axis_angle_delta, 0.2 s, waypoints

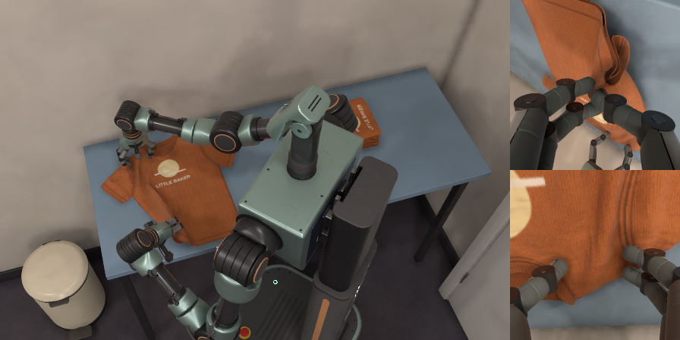R 662 -52 20, 5 0 -100, 63 77 3, 54, tips 0 -36 146, 12 35 146, -12 35 146. L 385 126 87, 6 -68 -73, 56 62 -54, 0, tips 0 4 143, 12 -8 145, -12 1 143. Base. Camera -224 696 1616, 28 -48 -84, -86 -51 1

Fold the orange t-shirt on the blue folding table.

right position: 0.1 0.1 -0.3; rotation: -0.88 -0.47 -0.10 0.6; gripper: 5.4; thumb: 0.0 0.1 0.0; middle: 0.0 0.1 0.0
left position: 0.0 0.0 0.0; thumb: 0.0 -1.6 -0.9; index: 0.0 1.7 -0.8; middle: 0.0 0.8 -0.4
base: 0.0 0.0 0.0
